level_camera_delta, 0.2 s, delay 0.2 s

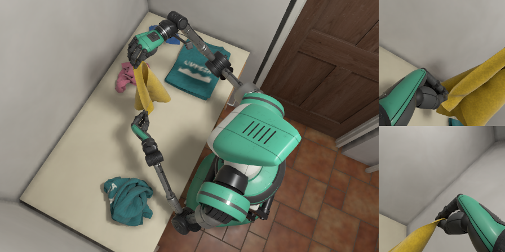R -182 868 571, -61 68 -41, -42 -71 -57, 0, tips 14 43 124, 22 49 125, 7 49 125, -12 47 122, -28 48 109. L -183 1148 497, 24 14 96, 97 0 -24, 0, tips 15 -42 124, 22 -49 125, 4 -48 126, -12 -47 121, -28 -49 109. Base. Camera 2187, 2 93 35, 100 -2 0

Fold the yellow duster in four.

R501505510498505498500t506537479i497478489m498490494r500501500l500500500 L492497491494500506500t505464480i497521489m502511494r500500500l500499500 B500500500
